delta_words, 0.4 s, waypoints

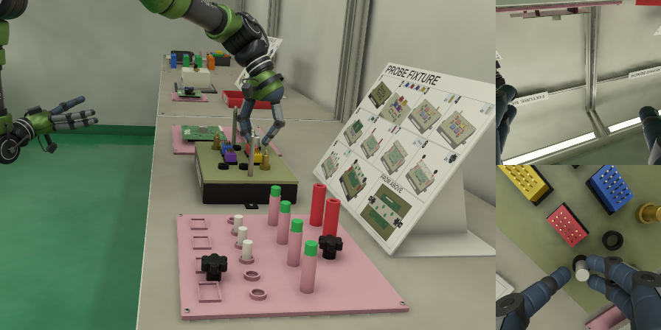R 42 253 1093, -3 100 -1, -90 -2 44, 16, tips 0 -17 146, 12 17 147, -12 16 146. L -413 246 1278, 86 -31 41, -47 -13 87, 126, tips 0 75 145, 12 -74 147, -12 -74 147. Base. Camera 325, 2 28 96, 100 -6 0

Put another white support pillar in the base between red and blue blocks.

R up 14 open 2t500499500i500501500m500500500 L near 1 tipaway 0t500500500i500500500m500500500 B500500500
